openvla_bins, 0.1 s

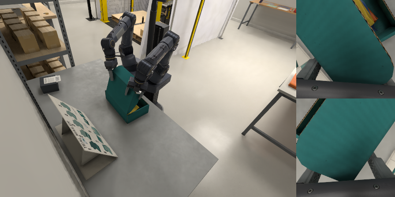R -238 -152 1101, 7 89 46, -13 46 -88, 77. L -94 -21 983, -35 64 69, 93 29 21, 79. Base. Camera 885, 10 -72 -69

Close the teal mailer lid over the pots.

131 128 132 123 122 131 177 131 128 132 124 124 135 183 128 128 128
